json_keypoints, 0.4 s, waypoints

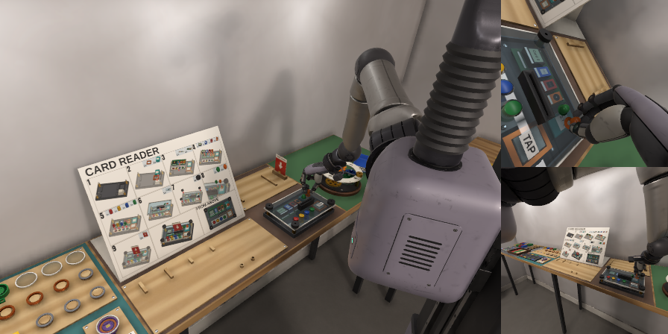R 256 -513 50, 0 0 -100, 99 -15 0, 5, tips 12 31 105, 20 49 106, 5 47 105, -8 35 47. Base. Camera 170 487 724, 25 -82 -52, -94 -32 6
{"arm": {"points": [256.0, -513.1, 169.6, 244.2, -511.3, 49.6, 268.6, -515.0, 49.7], "thumb": [12.4, 30.6, 104.7], "index": [19.8, 48.9, 105.7], "middle": [5.0, 47.0, 105.3], "ring": [-8.4, 35.3, 47.5]}, "base": [0.0, 0.0, 0.000]}

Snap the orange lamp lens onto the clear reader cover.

{"arm": {"points": [256.0, -512.1, 165.9, 246.5, -510.6, 45.8, 266.2, -513.6, 45.9], "thumb": [13.6, 42.4, 100.7], "index": [18.6, 41.9, 103.5], "middle": [4.9, 42.0, 103.1], "ring": [-8.4, 34.6, 48.1]}, "base": [0.1, -0.1, 0.000]}
